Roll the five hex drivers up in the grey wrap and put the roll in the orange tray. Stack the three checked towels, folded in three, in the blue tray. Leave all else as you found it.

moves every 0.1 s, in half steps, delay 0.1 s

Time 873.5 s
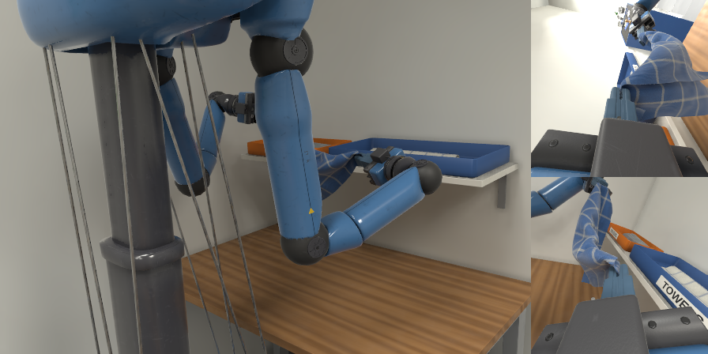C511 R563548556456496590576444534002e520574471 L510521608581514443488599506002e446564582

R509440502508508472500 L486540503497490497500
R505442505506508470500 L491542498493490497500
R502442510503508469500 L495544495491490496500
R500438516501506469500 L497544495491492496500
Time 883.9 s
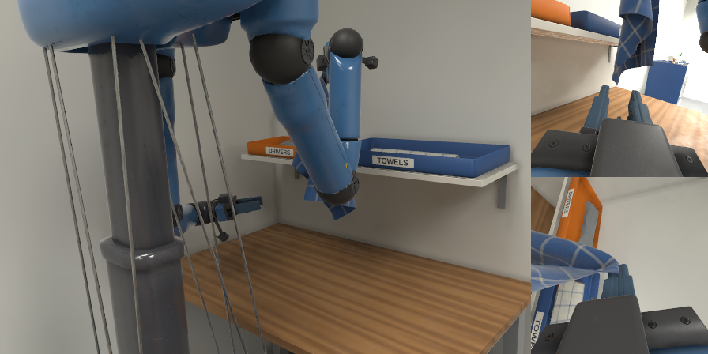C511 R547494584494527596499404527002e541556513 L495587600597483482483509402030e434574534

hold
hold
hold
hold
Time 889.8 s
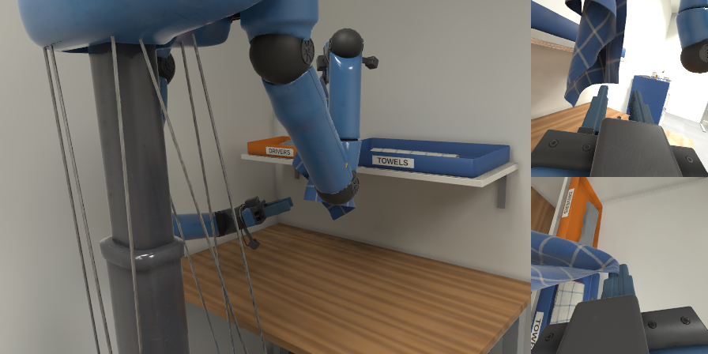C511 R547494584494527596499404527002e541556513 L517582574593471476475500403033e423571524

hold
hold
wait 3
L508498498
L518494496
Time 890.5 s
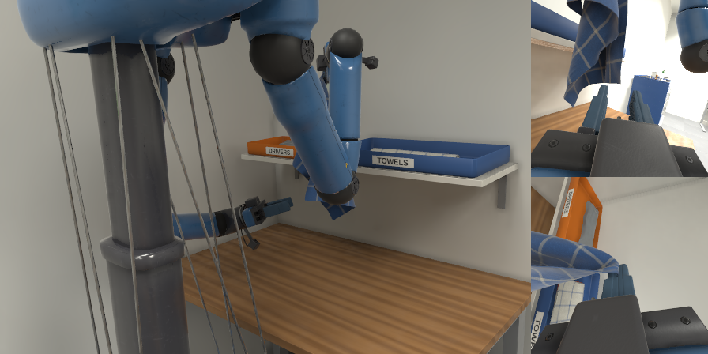C511 R547494584494527596499404527002e541556513 L517582574593471476475500403033e423571524

L525490494
L531488493500500500497
L533488493
L533490493
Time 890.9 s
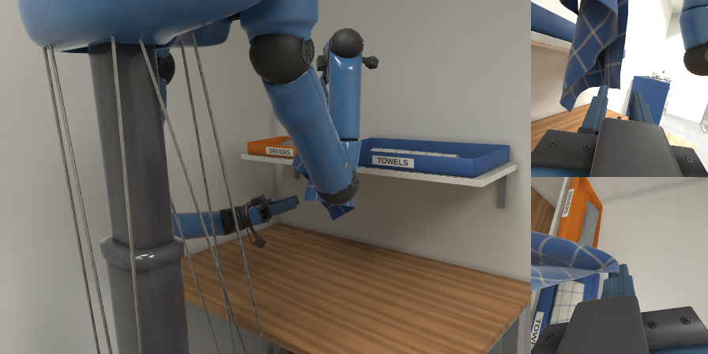C511 R547494584494527596499404527002e541556513 L522580573593471476475500403033e423572526

L533490493
L533490493
L525490494
L518492496
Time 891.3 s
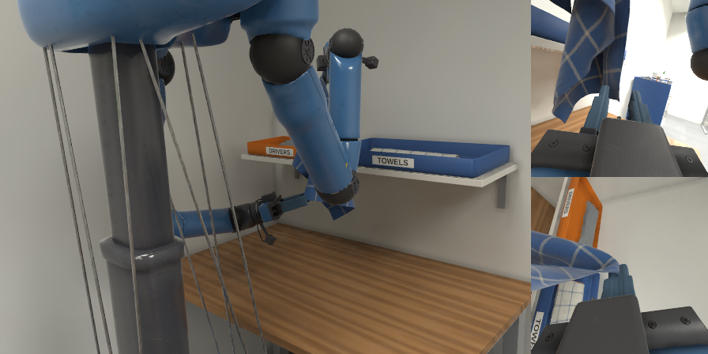C511 R547494584494527596499404527002e541556513 L530578571593471476475500403030e423572530

L510496498
hold
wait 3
L500500500500500500470
hold
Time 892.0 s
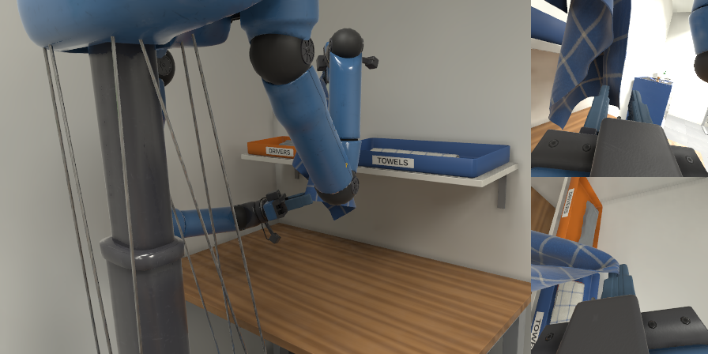C511 R547494584494527596499404527002e541556513 L533577571593471476475500403030e423573531

hold
hold
hold
hold
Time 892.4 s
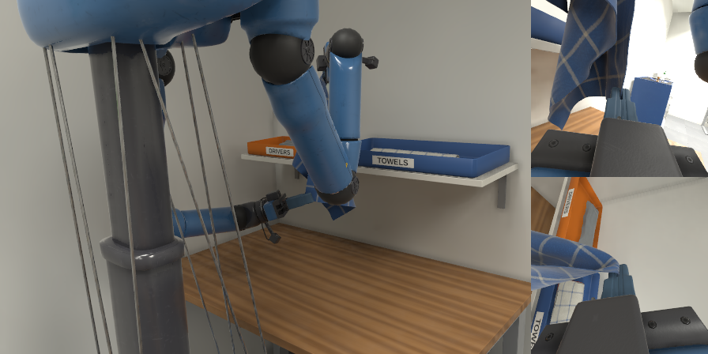C511 R547494584494527596499404527002e541556513 L533577571593471476475500403002e423573531

hold
hold
hold
hold
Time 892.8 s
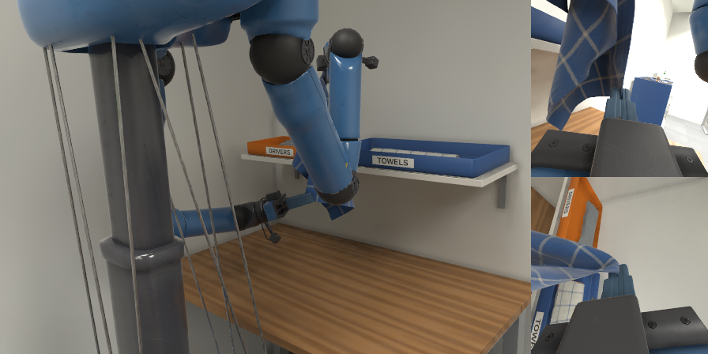C511 R547494584494527596499404527002e541556513 L533577571593471476475500403002e423573531

hold
hold
hold
hold
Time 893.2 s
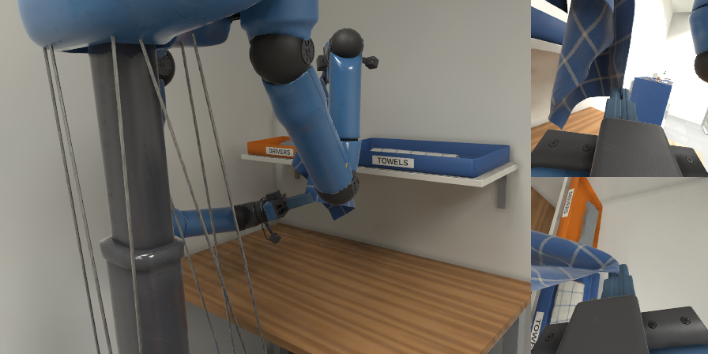C511 R547494584494527596499404527002e541556513 L533577571593471476475500403002e423573531

hold
hold
hold
hold
R510512492 L494498511507500503500
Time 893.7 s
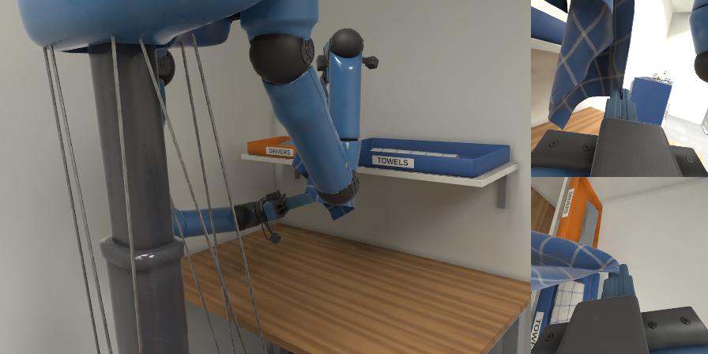C511 R547494584494527596499404527002e541556513 L533577571593471476475500403002e423573531

R523526485500502500500 L491496524513500505500
R536540476498504500500 L491494535522498507500
R541550471498504500500 L491494543527498510500
R540554467498504502500 L489494545529498510500
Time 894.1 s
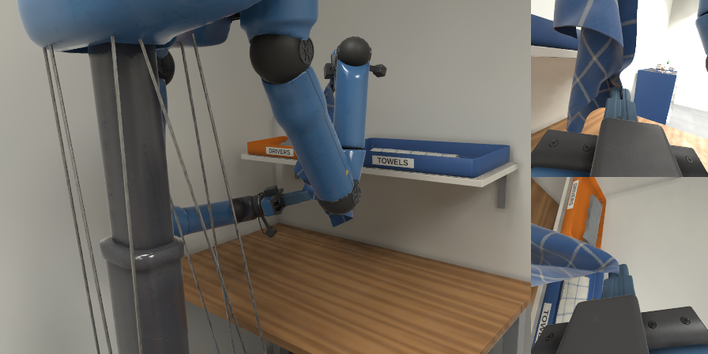C511 R553501580496528596500404528002e541559506 L531577577594478474476511404002e425573531

R538556467498504502500 L491496545529498510500
R536558468497508503500 L493498544529498510500
R534562468495512503500 L495498542529498510500
R532564466495512505500 L496496540529498510500
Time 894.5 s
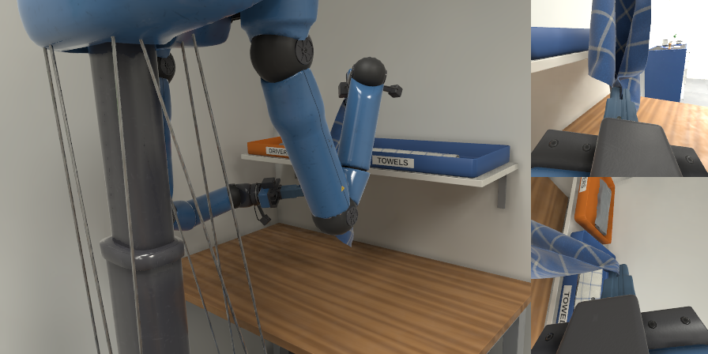C511 R562515571501530595504405530002e535568489 L529576588596494472475533409002e431574537

R532564466495514505500 L496496540529498510500
R529566465493514506500 L499498541529496510500
R527570463493514506500 L501500541529496510500
R525568464493516506500 L500500539529498510500
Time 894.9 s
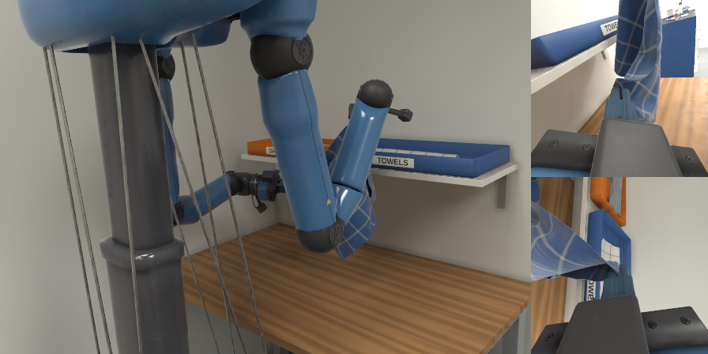C511 R568528565508534594511406533002e527572480 L529576596596505473474549416002e434574541

R521566467493516508500 L502498536529498510500
R516564472495514507500 L503500534529498512500
R511562475493516506500 L505502534529498512500
R509560477492520508500 L505504532527498510500
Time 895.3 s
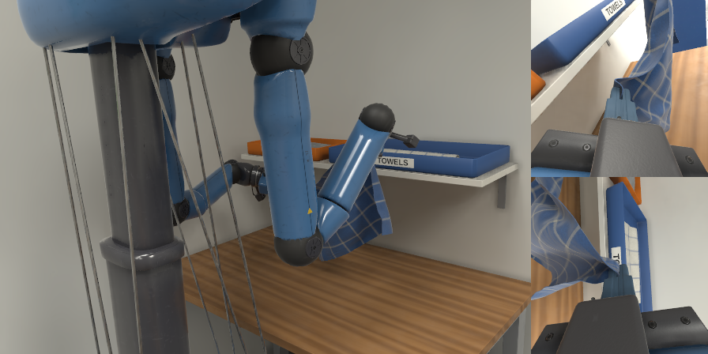C511 R572543558517538591520408535002e516574470 L529576604595519477470564429002e437574546

R507560478490524510500 L505502532529498510500
R504558479488526513500 L504504530529498510500
R503556477488528513500 L506504527529498510500
R501554477488528511500 L506502527529498510500
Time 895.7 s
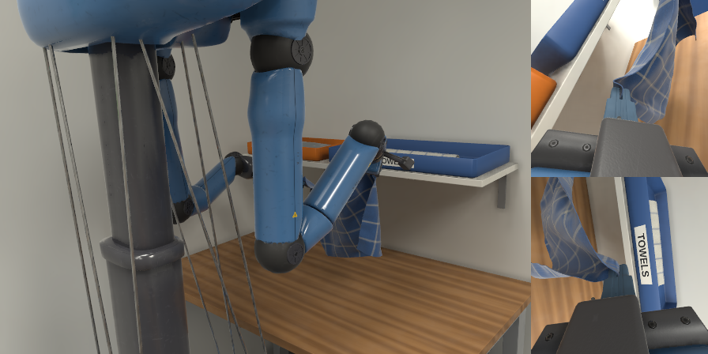C511 R574557553529547583534413537002e506574462 L531577611594531484466575444002e439574550

R499552476490528510500 L506502527529498510500
R499552476490528512500 L506504525529498510500
R497552476489526515500 L506506525529496510500
R495550477488526513500 L508506525529496510500
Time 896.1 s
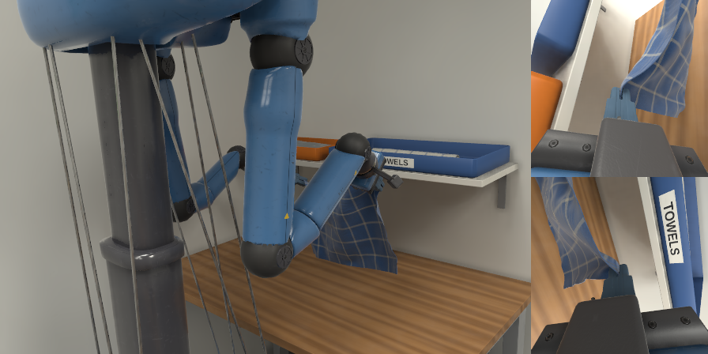C511 R574569547541556571549420534002e500573455 L532578617591540493461583461002e440573553

R493548479488526511500 L507504521527498510500
R492538483492522510500 L506504517523498509500
R493526487493516508500 L505502513516498507500
R496512493 L503500505509500502500
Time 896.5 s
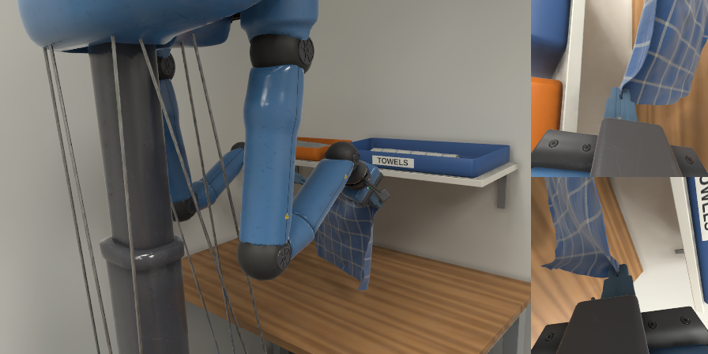C511 R572579543549565558562427530002e499572450 L534579622588547504455586477002e442573554

hold
hold
hold
hold
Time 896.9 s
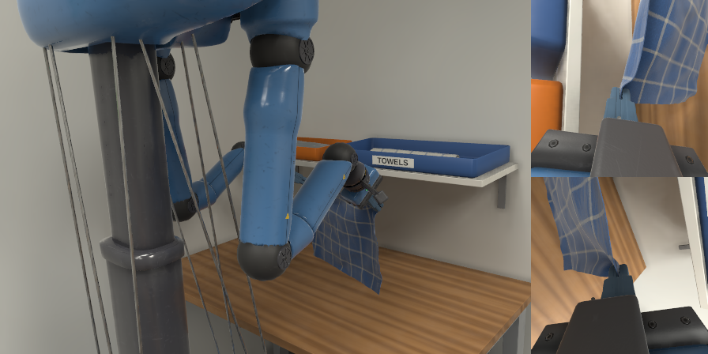C511 R572579543549566558562428530002e499572450 L534579622588547504455587478002e442573554

hold
hold
hold
hold
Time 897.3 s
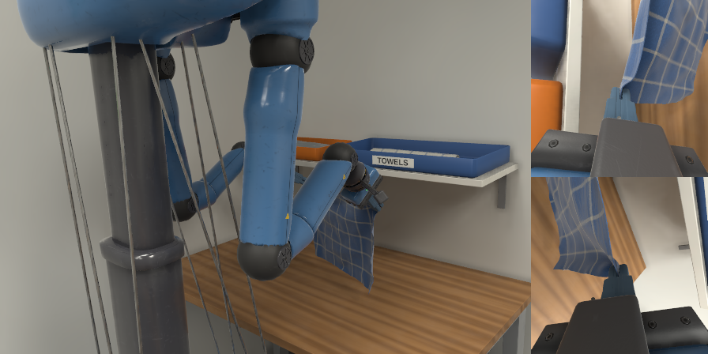C511 R572579543549566558562428530002e499572450 L534579622588547504455587478002e442573554

hold
hold
hold
hold
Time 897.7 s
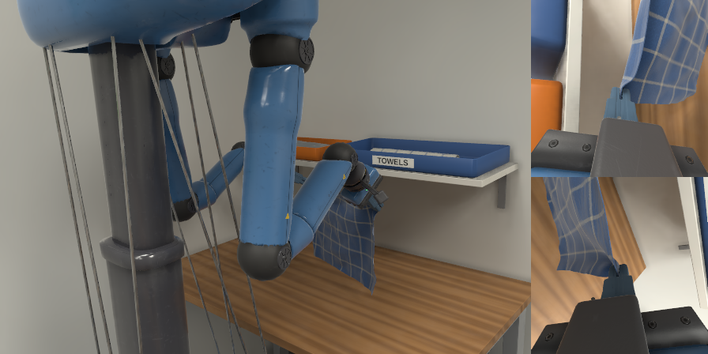C511 R572579543549566558562428530002e499572450 L534579622588547504455587478002e442573554

hold
hold
hold
hold
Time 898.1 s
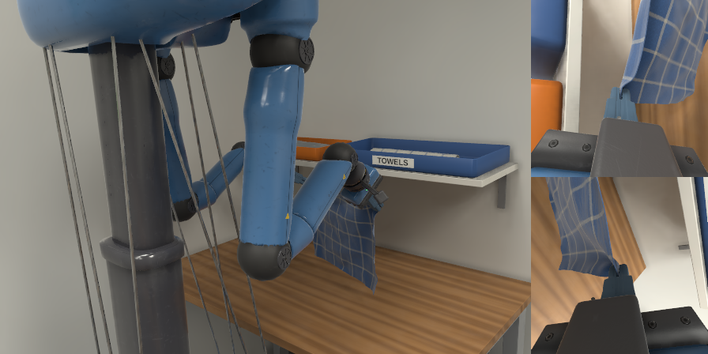C511 R572579543549566558562428530002e499572450 L534579622588547504455587478002e442573554

hold
hold
hold
hold
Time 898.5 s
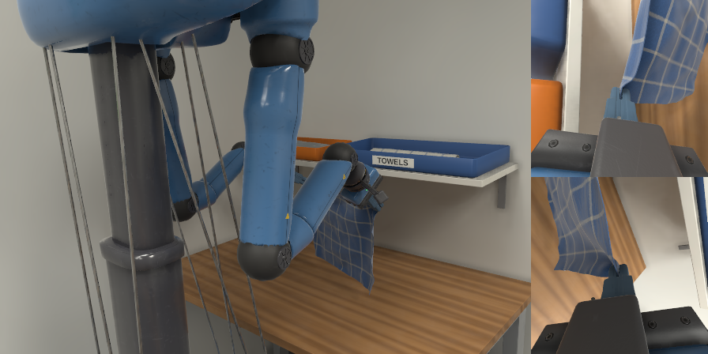C511 R572579543549566558562428530002e499572450 L534579622588547504455587478002e442573554

hold
hold
hold
hold
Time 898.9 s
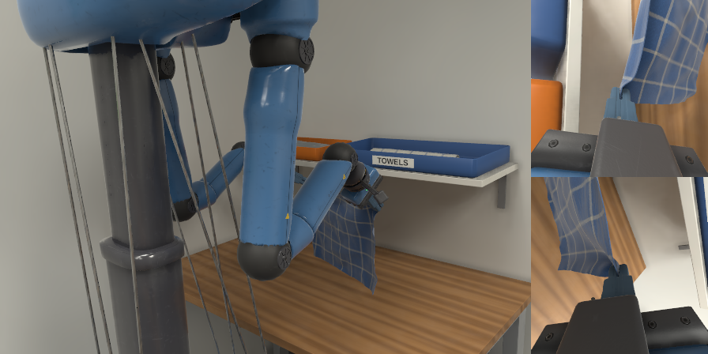C511 R572579543549566558562428530002e499572450 L534579622588547504455587478002e442573554

hold
hold
hold
hold
